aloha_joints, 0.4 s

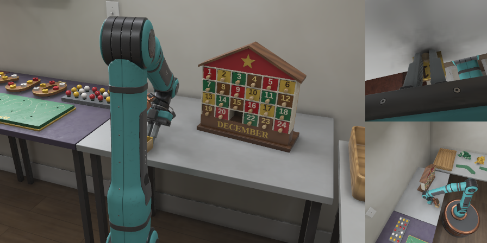R joints -23 3 122 11 92 -165, 428 202 17, -63 -6 -78, 8 -100 1, 13. Base. Camera -545 -535 671, 77 47 -43, 52 -85 1
[-0.400, 0.049, 2.135, 0.194, 1.612, -2.881, 0.11, 0.000, 0.000, 0.000]

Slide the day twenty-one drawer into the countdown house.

[-0.305, -0.015, 2.129, 0.296, 1.632, -2.717, 0.08, 0.000, 0.000, 0.000]
